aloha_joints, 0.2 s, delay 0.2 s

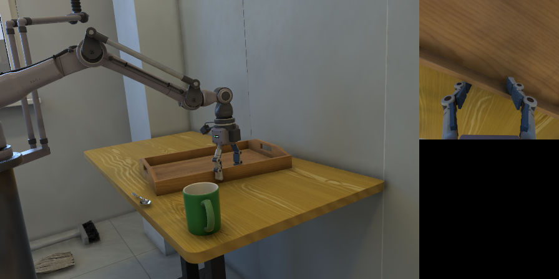R joints -33 71 121 0 90 62, 540 347 757, 0 0 -100, 49 87 0, 74. Camera 773 -634 1078, -27 94 -21, 96 26 -9
[-0.572, 1.240, 2.107, -0.003, 1.573, 1.088, 0.70]

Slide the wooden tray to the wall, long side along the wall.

[-0.639, 1.089, 2.289, 0.000, 1.579, 1.438, 0.67]
